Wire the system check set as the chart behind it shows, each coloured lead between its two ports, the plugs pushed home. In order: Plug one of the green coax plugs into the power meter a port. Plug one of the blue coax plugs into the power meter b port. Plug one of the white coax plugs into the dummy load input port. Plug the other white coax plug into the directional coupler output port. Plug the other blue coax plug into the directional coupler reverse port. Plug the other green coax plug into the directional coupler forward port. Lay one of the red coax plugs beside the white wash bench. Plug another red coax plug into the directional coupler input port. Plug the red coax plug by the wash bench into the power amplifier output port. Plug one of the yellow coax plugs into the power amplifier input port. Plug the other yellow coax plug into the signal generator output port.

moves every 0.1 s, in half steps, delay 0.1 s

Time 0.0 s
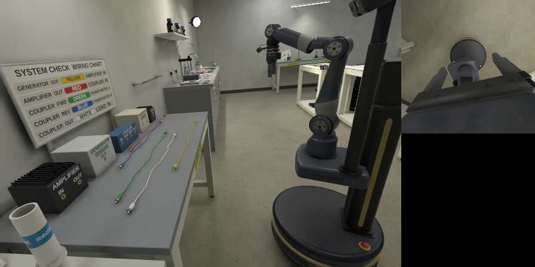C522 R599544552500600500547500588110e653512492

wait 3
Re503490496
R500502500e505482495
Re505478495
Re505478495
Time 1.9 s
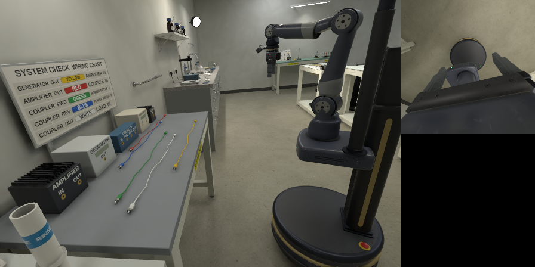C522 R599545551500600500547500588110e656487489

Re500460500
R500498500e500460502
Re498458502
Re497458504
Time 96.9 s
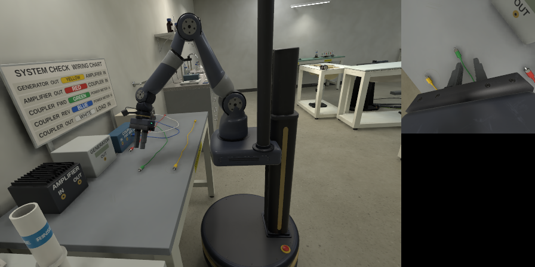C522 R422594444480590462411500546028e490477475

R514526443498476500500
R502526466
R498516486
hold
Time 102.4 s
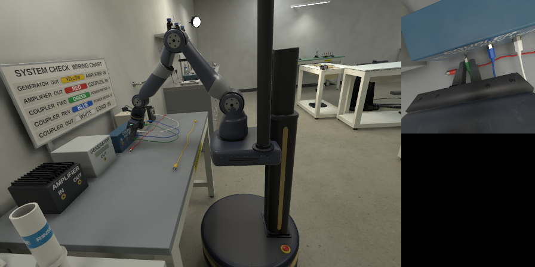C522 R393603498457590505511500599013e475487487

R489498502
R489498502
R488498502
R488498502
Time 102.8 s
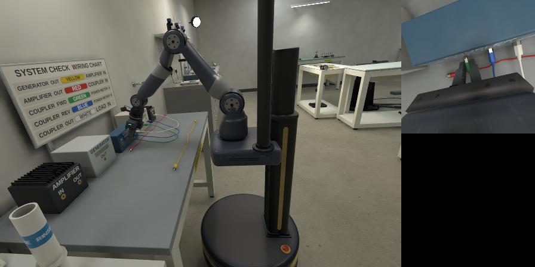C522 R391603498458590505511500599013e473488487

R484498501
R481500503
R479500503
R479500503
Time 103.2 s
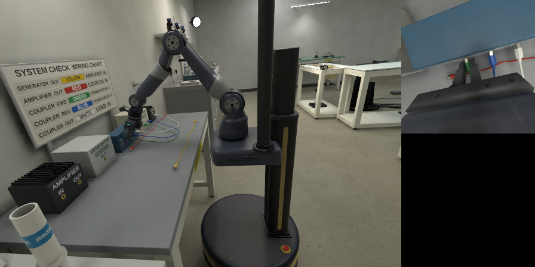C522 R390603499458591505511500599013e472488488

R477500504
R500500500500500502500
R498500500
hold
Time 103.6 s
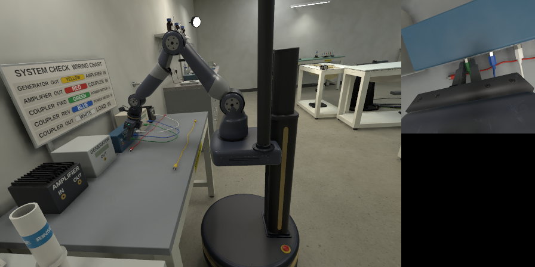C522 R390603499458591505511500599013e472488488

R498500502500500502500
hold
hold
R502498500501500504500
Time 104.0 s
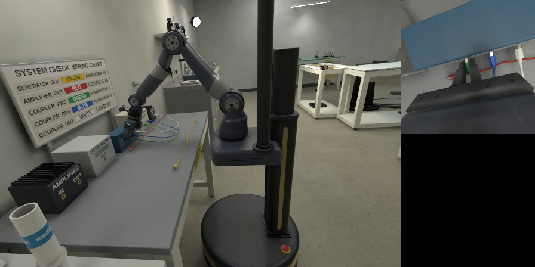C522 R390603499458591505511500599013e472488488

R504498499
R506498499500500502500
hold
hold
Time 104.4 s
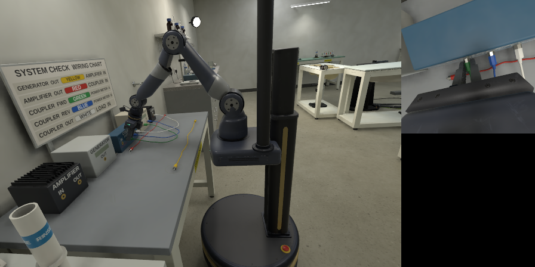C522 R390603499456590505511500599013e473488487

R502498500500500500500
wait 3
R502498500500500500515
hold
hold
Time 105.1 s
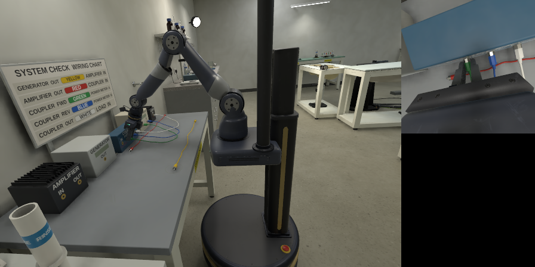C522 R390603499457590505511500599019e473488487

hold
R504498501
R514488498
R527476496
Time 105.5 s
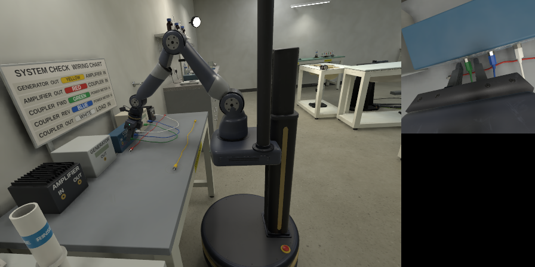C522 R390602499457590505511500599028e473488487

R536464492500490500500
R542460489498476498500
R539466486498462498500
R529480483501450496500
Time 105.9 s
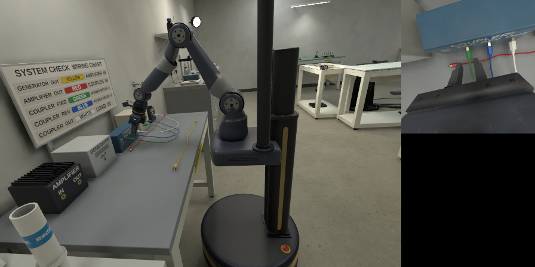C522 R398595497457590499499500600028e481482487

R523488482501446496500
R521490483501444496505
R519490485501444496500
R515494484500444498510
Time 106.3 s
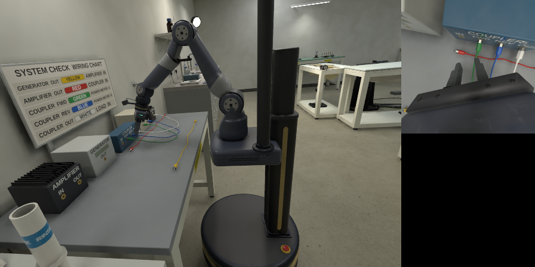C522 R403592493463592484460500592033e484480489

R511498486502444498500
R506500487503444496511
R502504488503444496500
R498506489502446498515
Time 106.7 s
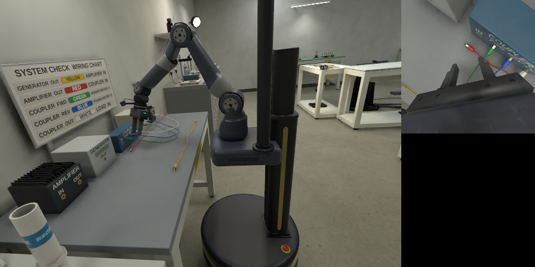C522 R404592490475593472426500568052e482482491

R493506491504446499500
R491508490504446499511
R492516487502454498500
R492522485502464498500
